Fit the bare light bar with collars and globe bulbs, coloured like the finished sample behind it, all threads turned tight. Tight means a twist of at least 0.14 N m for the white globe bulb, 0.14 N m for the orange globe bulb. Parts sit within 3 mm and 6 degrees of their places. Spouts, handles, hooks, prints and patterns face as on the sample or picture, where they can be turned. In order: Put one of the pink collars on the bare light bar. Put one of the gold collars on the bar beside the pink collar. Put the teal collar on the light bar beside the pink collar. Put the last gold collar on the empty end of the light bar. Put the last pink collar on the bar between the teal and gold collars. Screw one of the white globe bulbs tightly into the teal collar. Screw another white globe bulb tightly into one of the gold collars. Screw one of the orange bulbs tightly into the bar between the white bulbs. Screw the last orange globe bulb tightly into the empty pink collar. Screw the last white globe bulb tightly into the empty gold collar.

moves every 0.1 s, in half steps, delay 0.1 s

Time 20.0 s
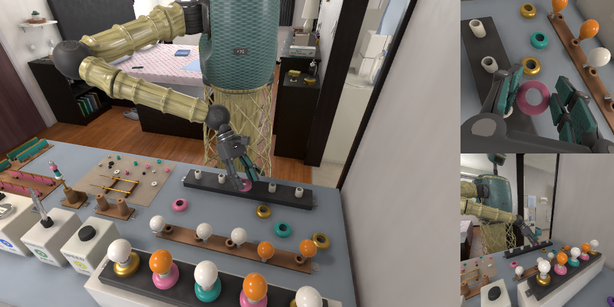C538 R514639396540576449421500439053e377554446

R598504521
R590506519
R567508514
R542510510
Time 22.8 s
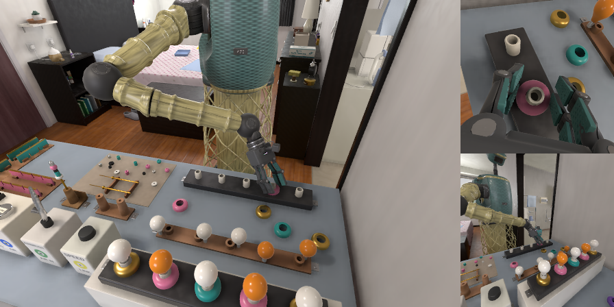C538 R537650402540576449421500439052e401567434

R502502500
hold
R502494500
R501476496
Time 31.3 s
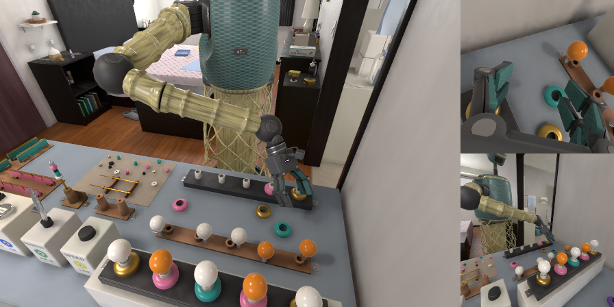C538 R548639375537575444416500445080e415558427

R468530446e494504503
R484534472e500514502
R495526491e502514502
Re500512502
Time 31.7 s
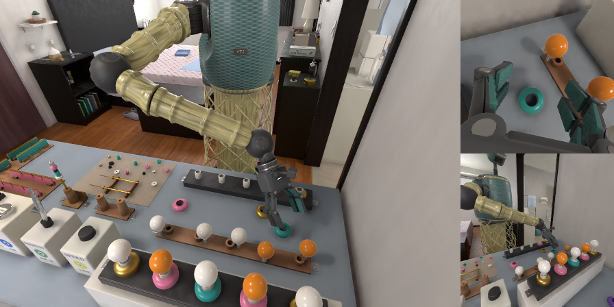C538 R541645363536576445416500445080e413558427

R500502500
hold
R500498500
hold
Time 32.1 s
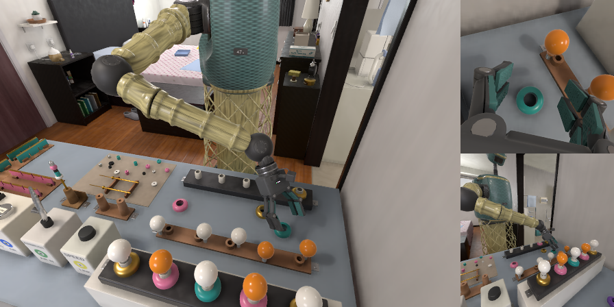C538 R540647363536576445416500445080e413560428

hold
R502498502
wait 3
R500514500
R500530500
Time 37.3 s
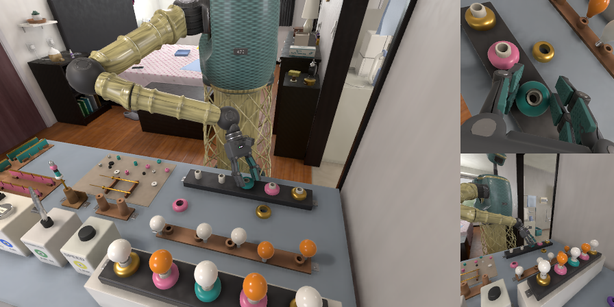C538 R514648407530576443412500453053e383567445

R500506500
hold
hold
R500502500500500500527
hold
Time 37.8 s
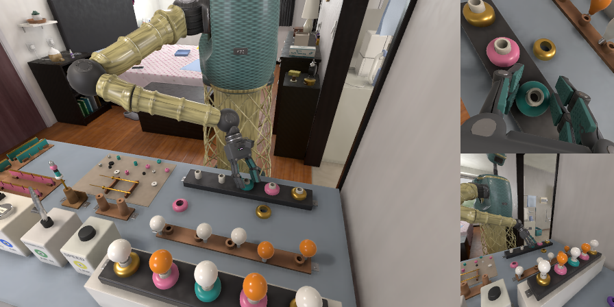C538 R514650407530576443412500453053e383567445

hold
hold
R502498500
hold
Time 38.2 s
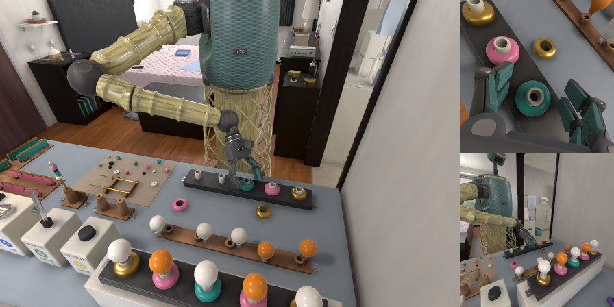C538 R514650407530576443412500453080e383568445

R501490496
R503474491500502500500
R508464485502508502500
R514468476504514501500
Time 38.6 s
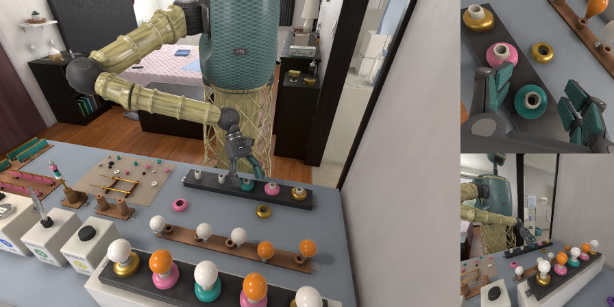C538 R514647406530576442411500454080e383566444

R522476458507522503500
R526486443509528503500
R533492434509532503500
R534498432509534503500
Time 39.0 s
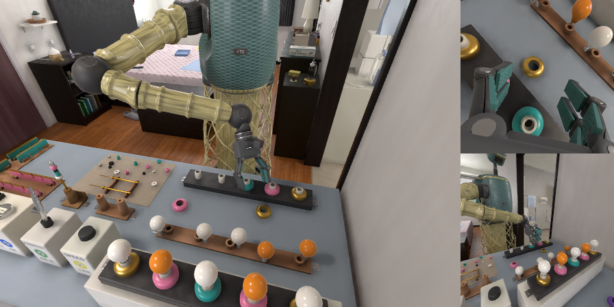C538 R520642394516580442404501474080e396563436

R531504437509532503500
R526512445509528503500e561518477
R520518459506520501500
R513524476504512499500
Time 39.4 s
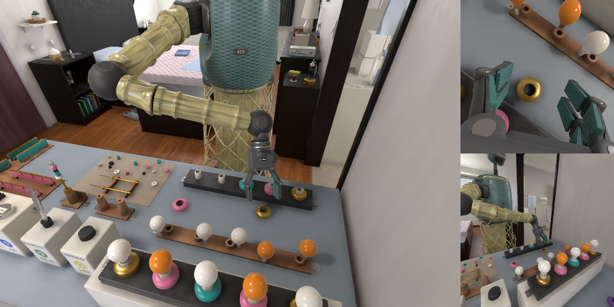C538 R525644383504584445400500493080e406565431

R506518487500506500500
R503508495
hold
R500500500500500500500
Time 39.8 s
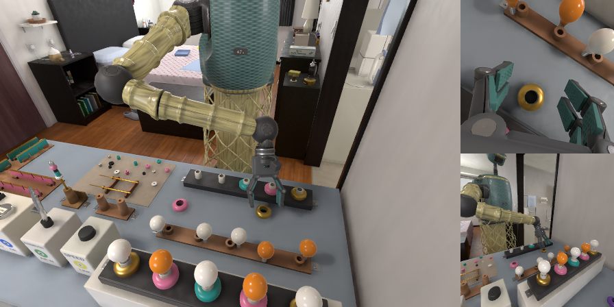C538 R527647380502584446400500497080e411568430

hold
R500508500
R500522500
R500536500
R500542500
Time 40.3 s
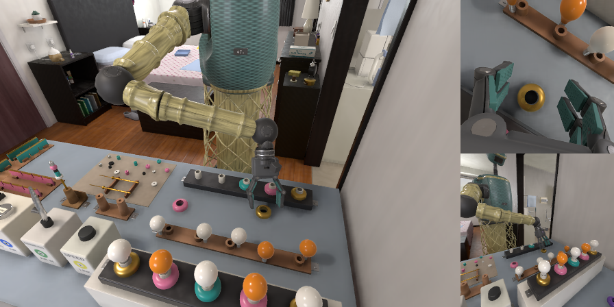C538 R527650380502584446400500497080e412570430

R500538502
R500524502
R500514502
hold
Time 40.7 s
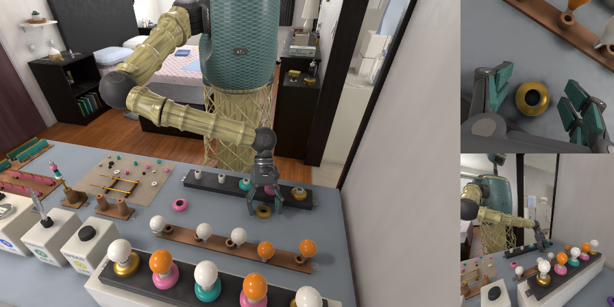C538 R526657380502584446400500497080e413573431

hold
hold
R500500500500500500467
hold
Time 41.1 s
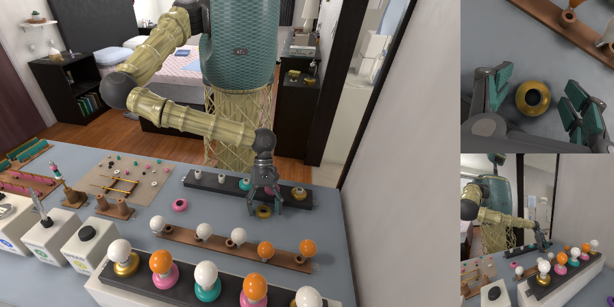C538 R526658380502584446400500497080e413573431

hold
hold
hold
hold
R500486500500500500494
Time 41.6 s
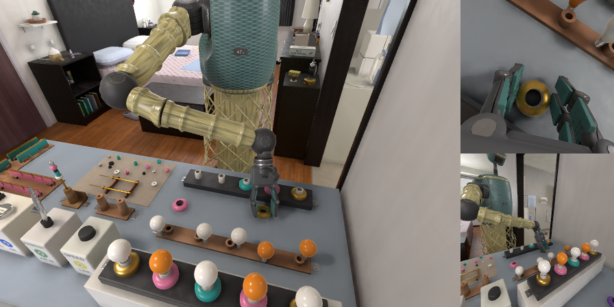C538 R526658380502584446400500497052e413573431

R500464500
R487442508
R467426521e455466509
R443430537e434468520
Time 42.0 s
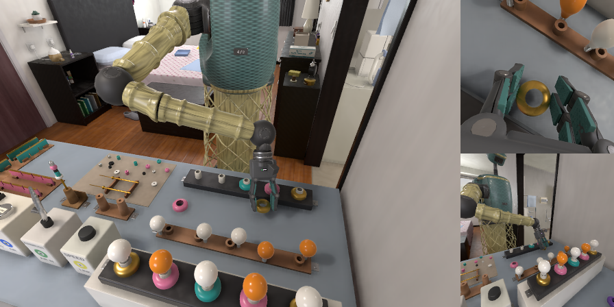C538 R524649381502584446400500497051e410569431

R423452550e420470530
R411474556
R408490560
R406498563
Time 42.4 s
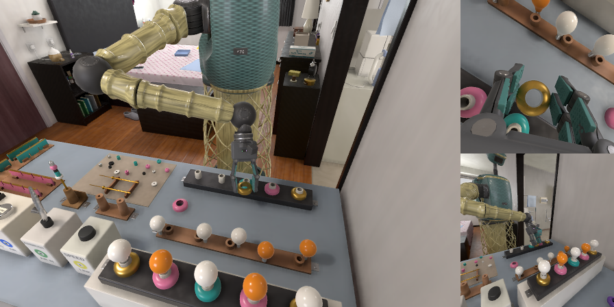C538 R508639392502584445400500497051e393563437

R406502561
R406502561e411492566
R404502561e410494574
R406504561
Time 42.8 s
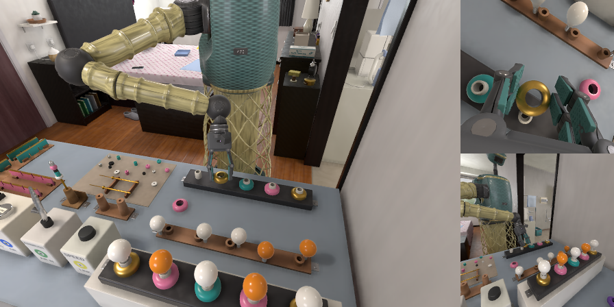C538 R487639406502584446400500497051e374560450

R412506558
R427508550
R449512534
R470512519
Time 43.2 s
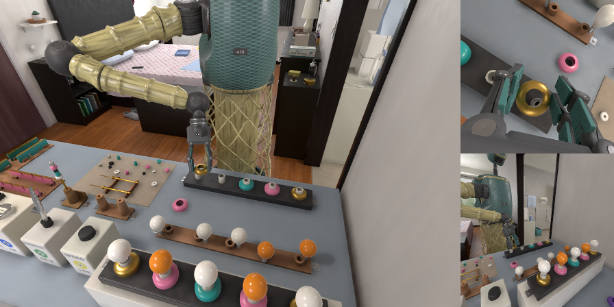C538 R469641418502584446400500497051e354558469

hold
R500502502
hold
hold
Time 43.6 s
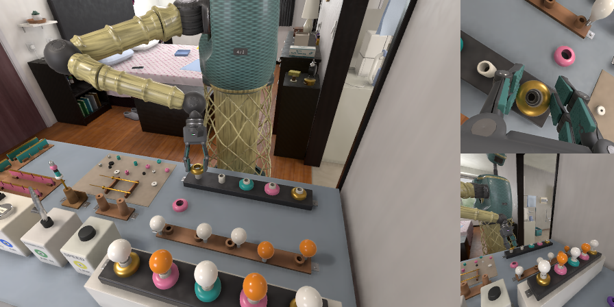C538 R467642419502584446400500497051e353558470

R502508500
R502518500
R500528500
R500530500
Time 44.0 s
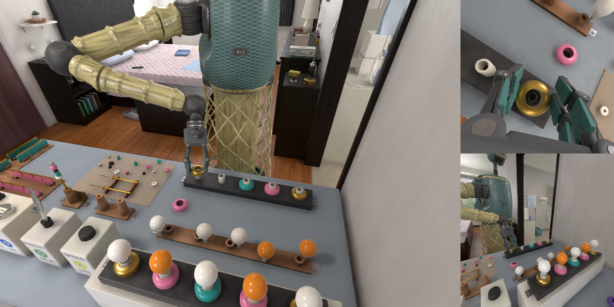C538 R467645419502584446400500497051e354559470

R500530502
R500524502e503520504
R500514500e503514504
hold
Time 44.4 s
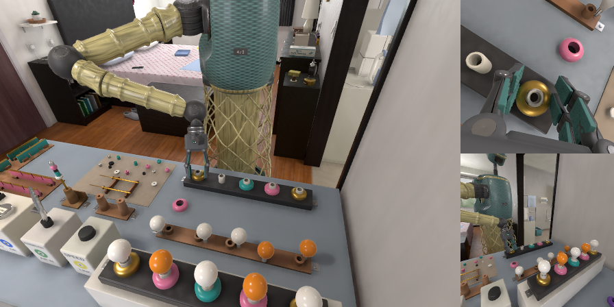C538 R467651419502584446400500497052e355562470

hold
hold
R502500500500500500528
hold
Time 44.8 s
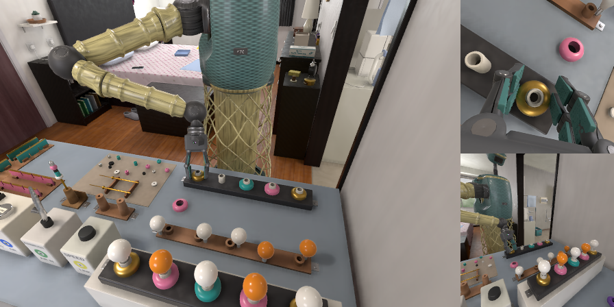C538 R467651419502584446400500497052e355563470

hold
hold
R500488498
R497470496
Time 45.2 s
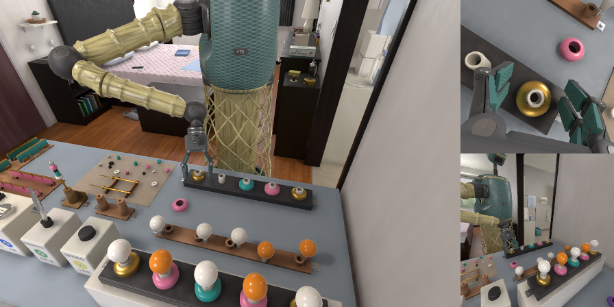C538 R467650419502584446400500497080e355562470

R491456479496502501500
R478456451494502499500
R469466426492504499500
R460484411492504499500
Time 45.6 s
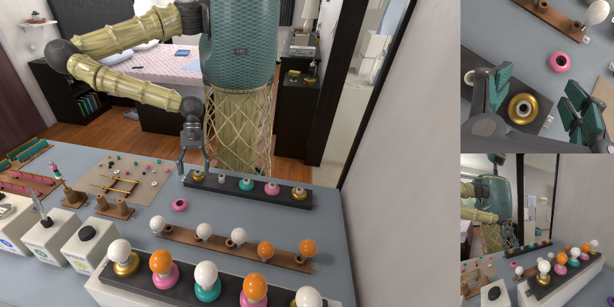C538 R464642411501582443400500498080e353558471

R458500409492504501500e493496507
R461510415492504501500e497506505
R470520434492502499500e502506500
R482528460e504508497
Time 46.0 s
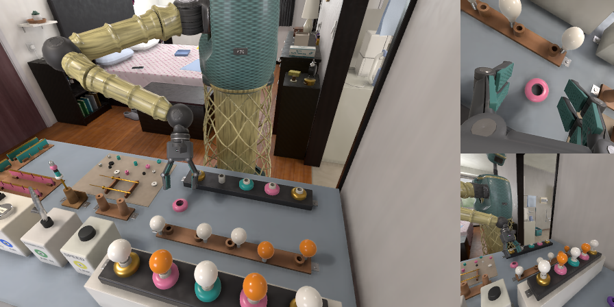C538 R455642392499579439400500501080e352556472

R493526483496500501500
hold
hold
hold
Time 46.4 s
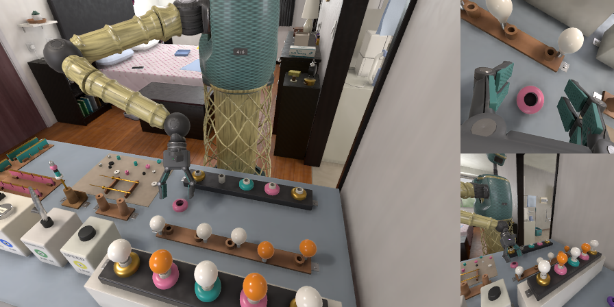C538 R454647389499578437400500501080e352558471

R500500500
R500508500
R500522500
R502534500
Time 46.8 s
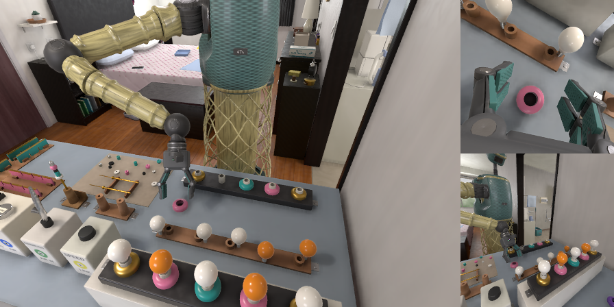C538 R453648389499578437400500501080e352558471

R502540500
R500538502
R500526502
R500514502
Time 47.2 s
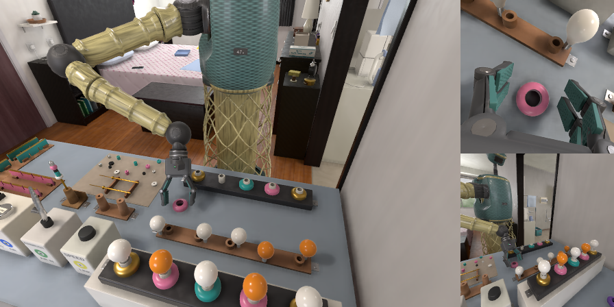C538 R453656389499578437400500501080e354561470

hold
hold
hold
R500500500500500500467
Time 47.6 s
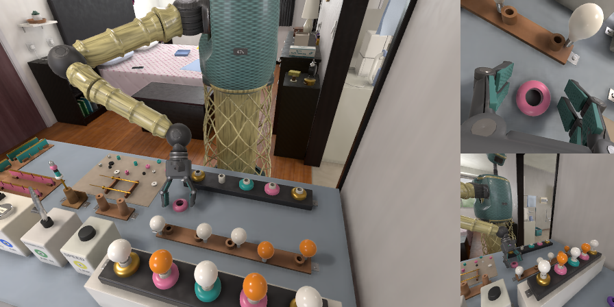C538 R453657389499578437400500501080e354562470

hold
hold
hold
hold
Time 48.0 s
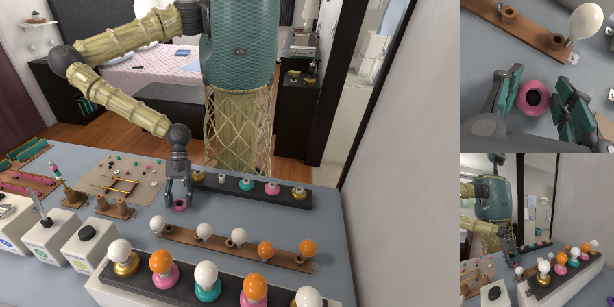C538 R453657389499578437400500501053e354562470

hold
R502486500500500500493
R502464500
R511442508500496500500
R532426522500492500500e492474503
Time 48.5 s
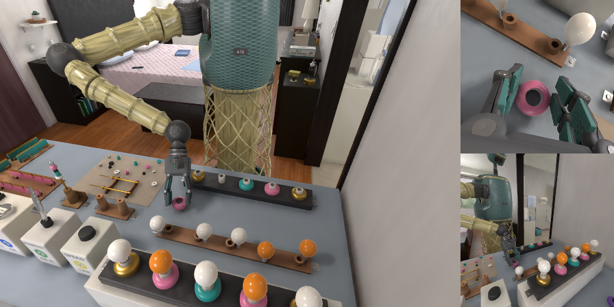C538 R454652389500578437400500501053e354561470

R554432534500490500504
R574450547500488500500
R587472556500486502500
R592490559500486502500
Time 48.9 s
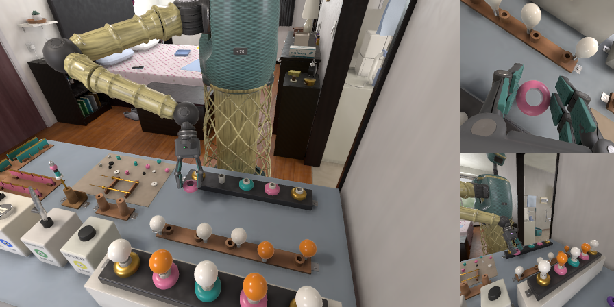C538 R469639399506578437400500491053e356557466

R590500557500488500500
R586504558502488500500e546530459
R572508550502490500500
R551514533500494498500
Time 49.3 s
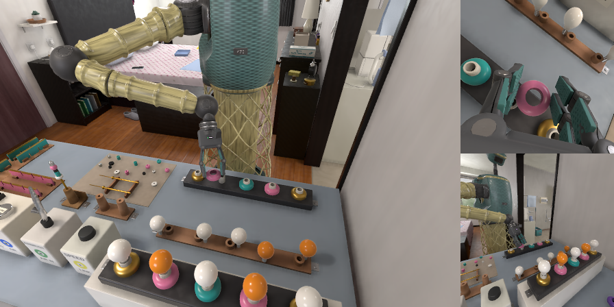C538 R485640410510578438401500483053e363560459

R529512518
R511506508
hold
hold
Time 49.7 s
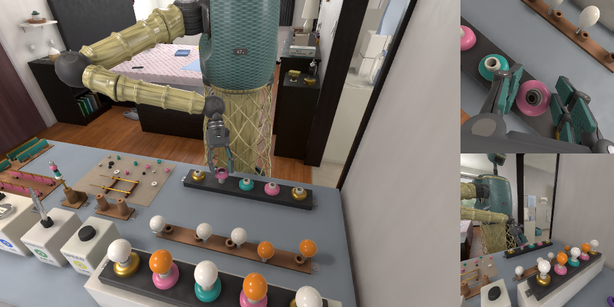C538 R490642413512578438402500481053e368564456

R500508500
R502518500
R502528500
R500534500
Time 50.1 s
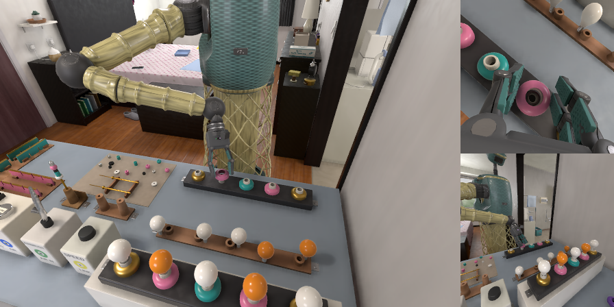C538 R491645413512578438402500481053e369566455

R500532500
R500524502
R500512502
hold
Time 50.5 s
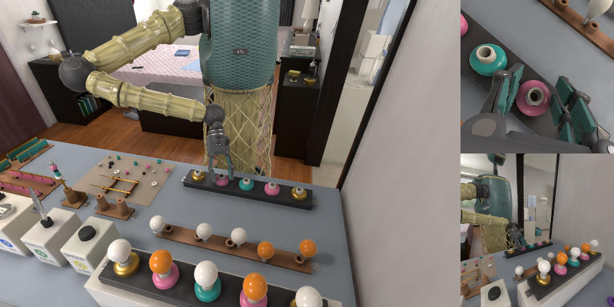C538 R490650414512578438402500481053e370568456

hold
R502502500500500500519
hold
hold
hold
